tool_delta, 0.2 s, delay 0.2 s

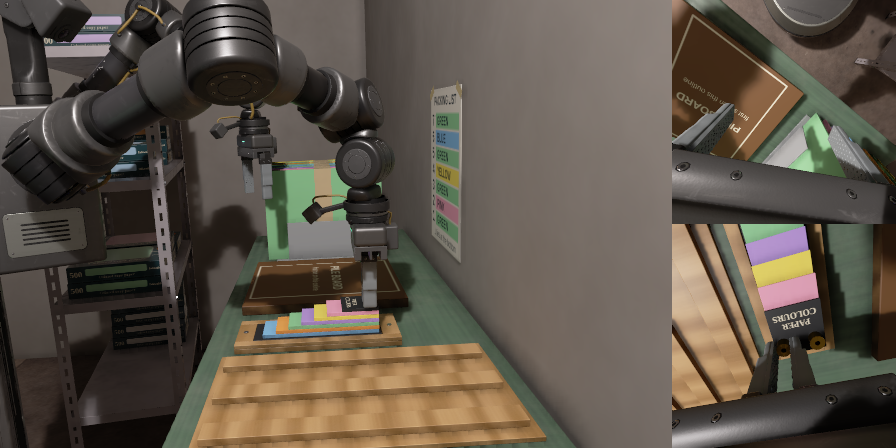R 40 279 799, 0 100 0, -2 0 100, 15. L -177 157 1172, 0 100 0, -45 0 89, 110. Base. Camera 349, -1 20 98, 100 4 0

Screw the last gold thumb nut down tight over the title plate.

R500500497500500500512 L500500500 B500500500
